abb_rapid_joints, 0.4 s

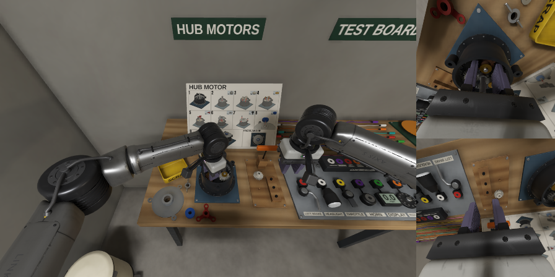R joints 93 48 -87 101 -87 94 -127, 533 -252 184, 0 0 -100, 1 100 0, 28. L joints 86 11 -91 78 86 -87 7, 568 -13 99, 0 0 -100, 87 50 0, 30. Torso joints 320. Base. Head 0 46. Camera 241 0 611, 70 0 -72, 0 -100 0
T_ROB_R: MoveAbsJ [92.7,48.2,-87.4,101.1,-87.3,94.1,-126.6], vmax, fine, tool0;
T_ROB_R: g_MoveTo 27.5;
T_ROB_L: MoveAbsJ [85.7,10.8,-91.2,77.6,86.4,-87.3,6.6], vmax, fine, tool0;
T_ROB_L: g_MoveTo 29.8;
Set_torso [320.2];
Set_base [0.0,0.0,0.0];
Set_head [0.0,45.9];

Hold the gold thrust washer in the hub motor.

T_ROB_L: MoveAbsJ [85.8,10.8,-91.1,77.6,86.5,-87.3,6.6], vmax, fine, tool0;
T_ROB_L: g_MoveTo 0.0;
Set_base [0.0,-0.1,0.0];
